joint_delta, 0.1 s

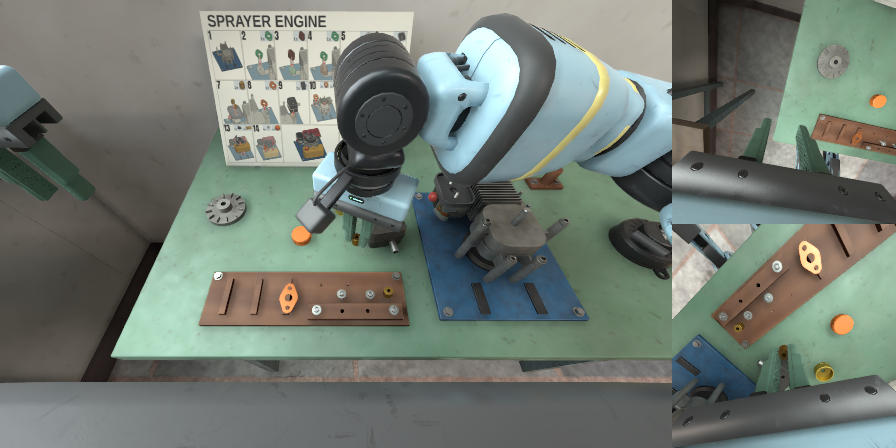R joints 124 20 -82 113 94 -97 -62, 415 -32 85, 0 1 -100, 43 90 1, 12. L joints 147 67 -89 119 -70 105 -125, 413 319 188, 0 0 -100, 0 -100 0, 36. Torso joints 327. Base. Head 0 54. Camera 212 -1 397, 58 0 -81, 0 -100 0

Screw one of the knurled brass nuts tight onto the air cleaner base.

R516574517482521475242488 L500499500500500501500500 B500500500
